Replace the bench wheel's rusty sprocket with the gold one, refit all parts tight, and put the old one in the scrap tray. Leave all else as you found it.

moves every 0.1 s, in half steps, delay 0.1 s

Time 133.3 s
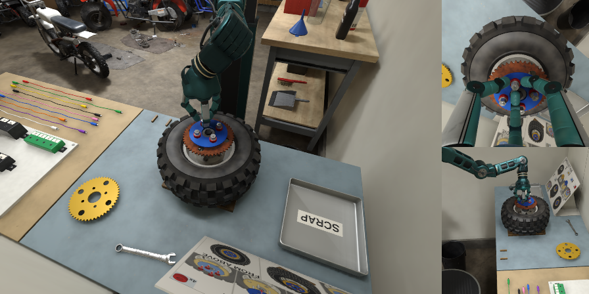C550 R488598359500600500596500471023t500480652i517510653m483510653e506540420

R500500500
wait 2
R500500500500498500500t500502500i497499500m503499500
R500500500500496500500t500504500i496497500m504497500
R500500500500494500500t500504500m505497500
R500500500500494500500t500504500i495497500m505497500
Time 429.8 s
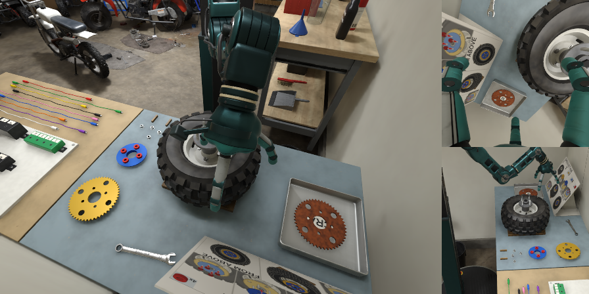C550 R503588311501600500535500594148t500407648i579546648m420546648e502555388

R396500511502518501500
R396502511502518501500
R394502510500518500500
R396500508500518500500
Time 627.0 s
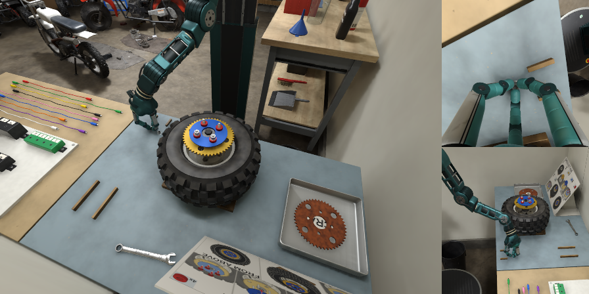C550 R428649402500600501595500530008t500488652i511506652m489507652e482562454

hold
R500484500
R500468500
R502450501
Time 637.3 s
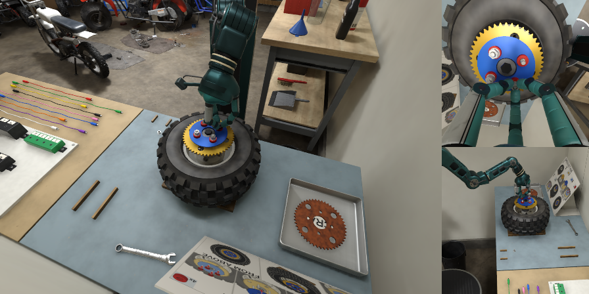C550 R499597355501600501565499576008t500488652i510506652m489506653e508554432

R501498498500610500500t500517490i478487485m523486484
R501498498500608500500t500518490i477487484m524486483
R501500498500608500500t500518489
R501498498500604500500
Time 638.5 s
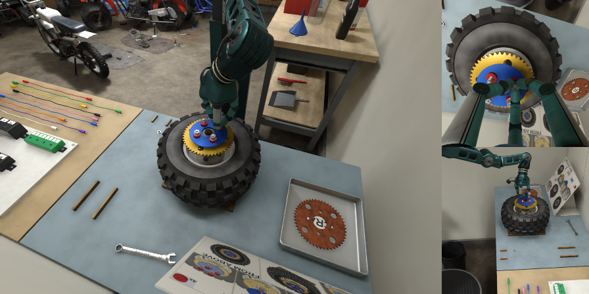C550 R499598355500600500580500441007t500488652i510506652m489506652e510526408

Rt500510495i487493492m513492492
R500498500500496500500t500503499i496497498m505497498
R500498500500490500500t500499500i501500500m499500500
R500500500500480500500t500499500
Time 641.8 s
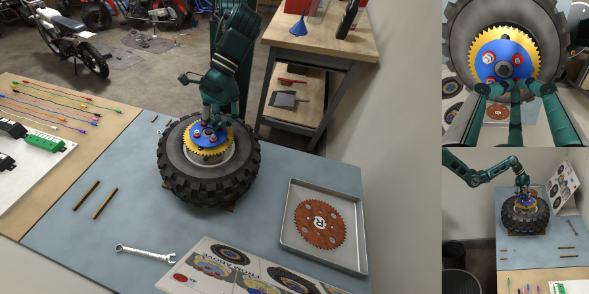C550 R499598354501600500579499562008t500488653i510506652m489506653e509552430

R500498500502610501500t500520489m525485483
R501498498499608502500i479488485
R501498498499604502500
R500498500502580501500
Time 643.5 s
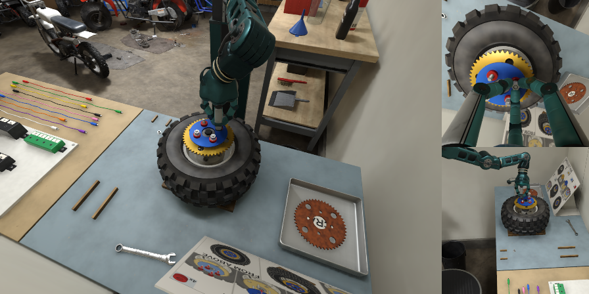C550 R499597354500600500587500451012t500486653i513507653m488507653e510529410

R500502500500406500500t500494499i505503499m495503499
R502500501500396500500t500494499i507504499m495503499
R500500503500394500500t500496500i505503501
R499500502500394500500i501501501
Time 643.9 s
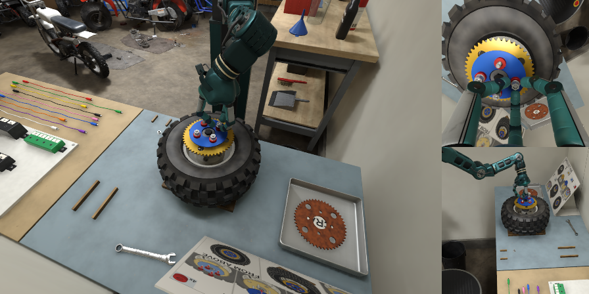C550 R500597354500600501598500518023t500480652i518510651m484509652e511544421

R499500502500394500500i499499501
R499500502498394499500
R499500502498398499500
R497500500498422499500
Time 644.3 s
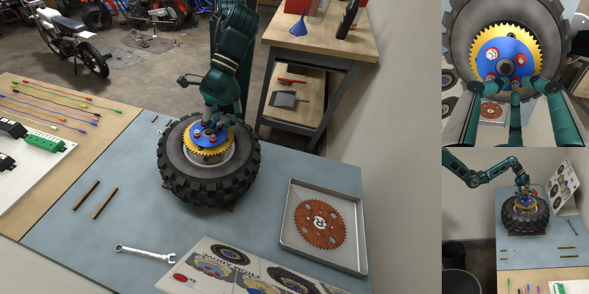C550 R499597354500600501555499584024t500480653i518510653m482510653e508554432

R497500500500450500500
R500502500500472500500
R500502500500486500500
hold
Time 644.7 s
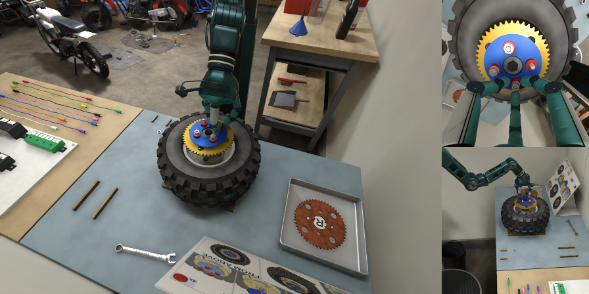C550 R499598354500600500523500597024t500480653i518510653m482510653e505556435

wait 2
Rt500505500i495497500m504497500
R502500501500504500500
Rt500505500i495497500m505497500
R500500500500504500500t500505500i495497500m505497500
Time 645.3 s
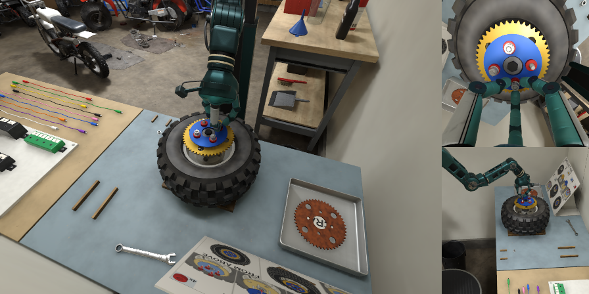C550 R499597354500600500523500597017t500483653i514508653m485509653e505556435

R500500500500506500500t500505500i495497500m505497500
R500500500500506500500t500501499i499499499m501499499
R500500500500512500500t500507496i490494494m510494494
R500500500500526500500t500514492i481489487m518489488
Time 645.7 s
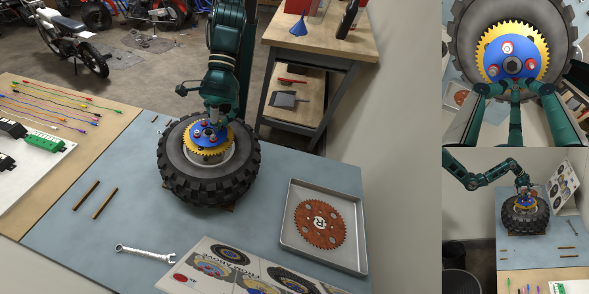C550 R499597354500600500527500596011t500486653i512507654m488507653e505556435

R500500500500558500500t500519489i476486483m524486483
R500498500500592500500
R501498498500606500500i478487484
R501498498500610500500
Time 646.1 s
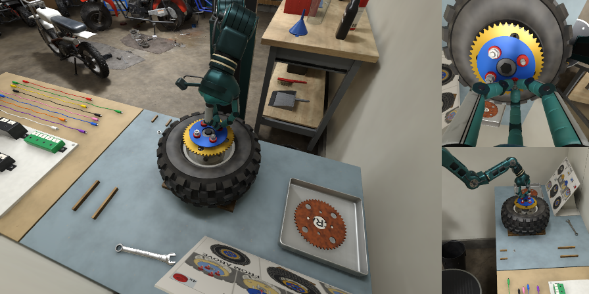C550 R499598355501600501564499576007t500488652i510506652m489506652e508554432

R501498498500610500500m522487484
R501498498502610501500
R500498497502608501500
R500498497502604501500
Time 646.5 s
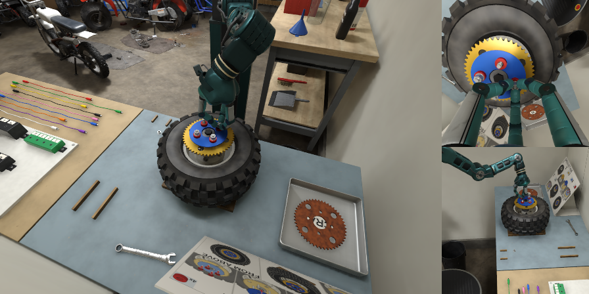C550 R499598355501600500600499503007t500488652i510506652m490506652e511543421

R498496499500580500500
R498496499500550500500
R498496499500528500500
R500496500500514500500
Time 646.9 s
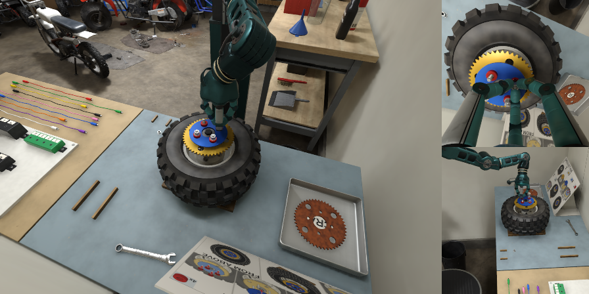C550 R499598354500600500584501446007t500488652i510506652m490506652e510529410

R500496500500506497500
R498498499500502497500
hold
hold
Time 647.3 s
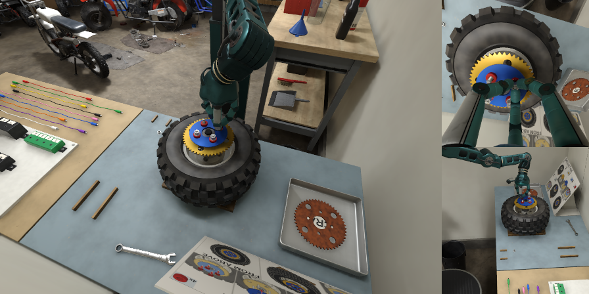C550 R499598354500600501580500440007t500488652i510506652m490506652e510526408

R500498500500496500500t500513493i483490489m517490489
R498498499500490500500t500505498i494496497m506496497
R498498499498478499500t500499500i501500500m499500500
R500498500498464499500t500499500i501500500m499501500
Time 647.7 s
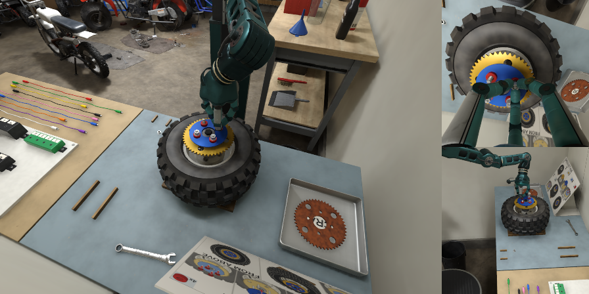C550 R499598354500600501582500443008t500487652i511506652m490506652e510526409

R500500500500434500500t500498499i501500499m498501499
R500502500500406500500t500498500i501500499m498501500
R500502503500396500500t500495500i504502499m495503500
R500500503500394500500t500495500i505503499
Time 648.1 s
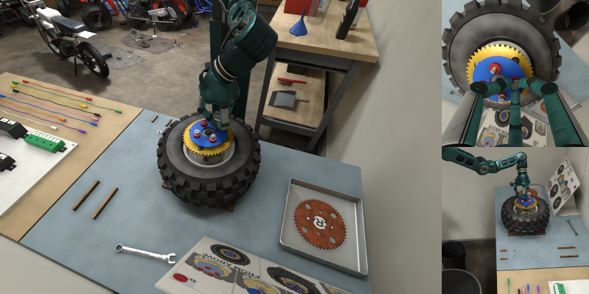C550 R499598354501600500599499488014t500484652i513508653m488507652e511540418

R499500502498394499500
R499502502498394499500i502501501m498501501
R499502502499394502500t500500501
R499500502499398502500
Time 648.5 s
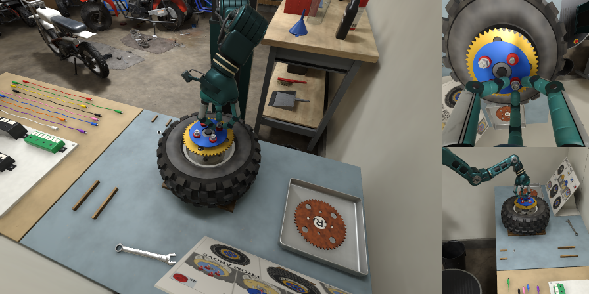C550 R499598354501600501577499564024t500480652i518510652m483510652e509552430

R499500502498422499500
R500500500498450499500
R500500500500472500500
R500500500501486498500
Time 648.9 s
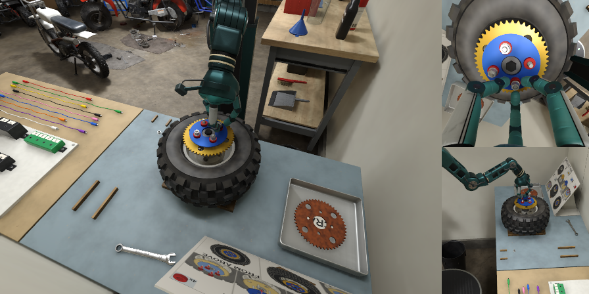C550 R499597354500600500528500596024t500480653i518510653m483510653e505556435

hold
hold
R499500502500500500500
hold
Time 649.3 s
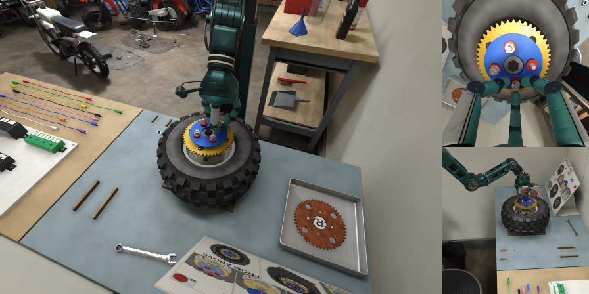C550 R499597354500600500522500598024t500480653i518510653m483510653e505556435

Rt500504500i497498500m503498500
R500502500500502500500t500506500i495497500m505497500
R500502500500504500500t500506500i495497500
R500500500500504500500t500506500i495497500m505497500
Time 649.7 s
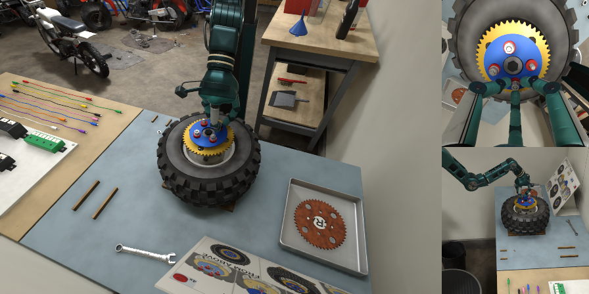C550 R499598354500600500522500597018t500483653i515509653m485509653e505556435

R500500500500504500500t500506500i495497500m505497500
R500500500500506500500t500501499i495497499m501499499
R500500500500506500500t500506497i494496496m507496496
R500500500500512500500t500513493i485491490m516491490
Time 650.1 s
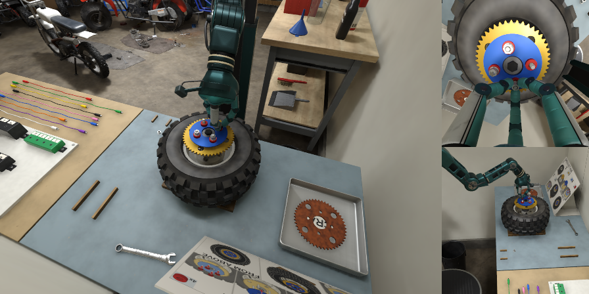C550 R499598354500600500526500597011t500487654i512507654m487507654e505556435

R500500500500526500500t500516491i482490488m519489488
R502500501500558500500t500515492
R502498501502592501500
R502498501502606501500t500515492i482490488m518489488
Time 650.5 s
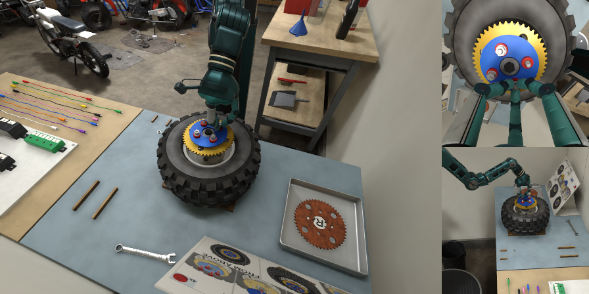C550 R499598354501600500548500588008t500488652i510506652m489506652e507555434

R502498501500610503500t500517490i480488486m521488486
R501498498502610501500t500519489i478487484m523487484
R501498498500610500500i477487484
R501498498500608500500m523486484
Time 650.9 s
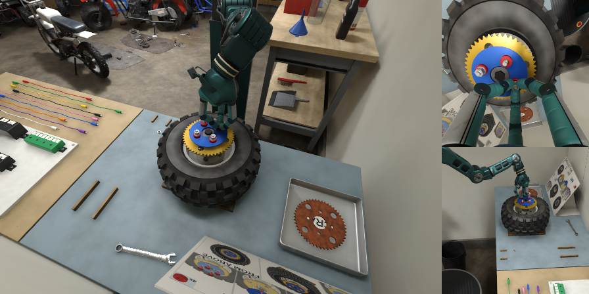C550 R499598354501600500597499524007t500489652i510506652m489506652e511547424

R501498498502604501500t500519489
R501498498502580501500
R500496500500550500500
R500496500501528498500
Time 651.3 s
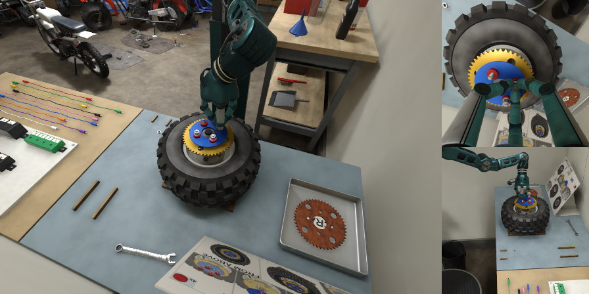C550 R499598355499600500588500453007t500489652i510506652m489506652e511531411

R500498500501514498500t500517490i480488486m520488486
R500498500500506500500t500514493i484490490m516490490
hold
hold
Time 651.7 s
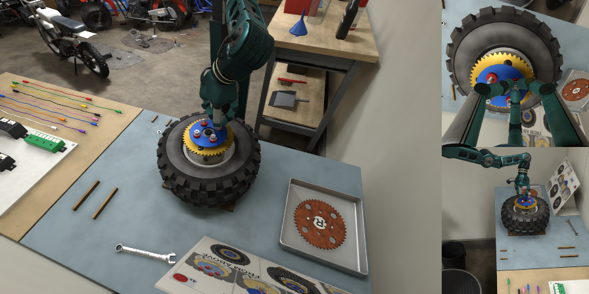C550 R499598355500600500580500441007t500489652i510506652m489506652e510526408

Ri483490489
hold
R498496499
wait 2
R500498497498496499500t500507496i491495495m509495495
R500498497498490499500t500501500i499500500m501500500
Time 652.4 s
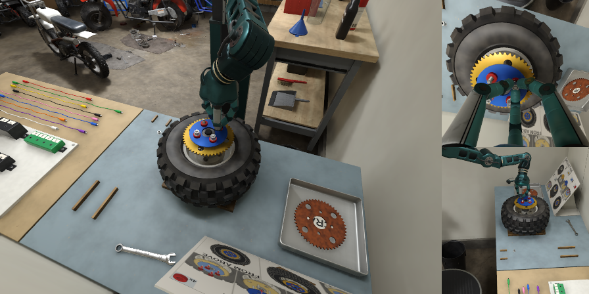C550 R499598355500600500581500441008t500488653i510506652m489506652e510526408

R500498497500480500500t500499500i501500500m499501500
R501498498500464500500t500499500i501500500m498501500
R500500500500434500500t500498499i501500499m498501500
R502502501500408500500t500498499i501501499m497502500
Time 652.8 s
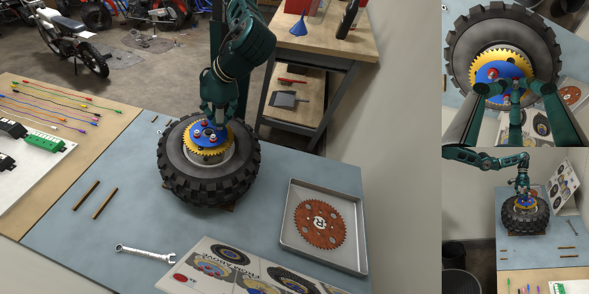C550 R499597354500600500592500461013t500486653i513508653m488507652e511531411

R500502503500396500500t500494499i505503499m495503500
R500500503500394500500t500494499i505503499
R499500502500394500500t500496500i503502500
R499502502500394500500t500499500
